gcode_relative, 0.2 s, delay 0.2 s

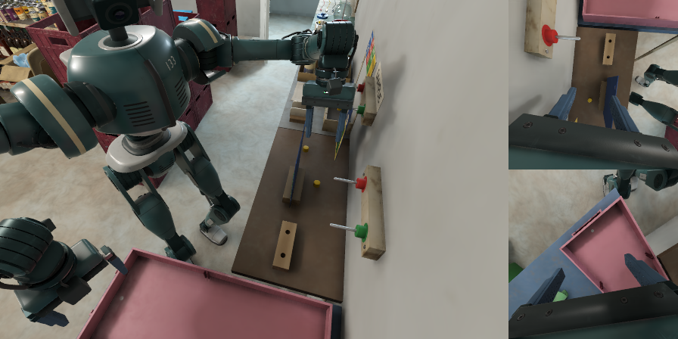R 355 -367 182, 0 0 -100, 0 100 0, 110. L 503 200 290, 21 -23 -95, -94 -32 -13, 62. Base. Camera 684 -270 706, -43 49 -76, 76 65 0

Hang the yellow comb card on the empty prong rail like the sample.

T2 G91 G1 X-8.1 Y7.4 Z0.7 A-3.7 B1.5 C1.6 S61.5
